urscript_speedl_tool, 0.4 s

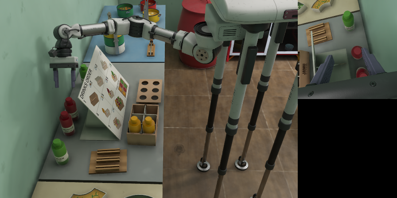R -388 795 1032, -1 82 -58, -100 0 2, 60. Base. Camera 1065, -2 65 76, 100 3 0

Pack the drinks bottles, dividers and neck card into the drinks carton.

speedl(in_tool([-0.102, 0.051, 0.132, -0.03, 0.01, 0.04]), a=5)
rq_move(116)
set_base([0.000, 0.000, 0.000])
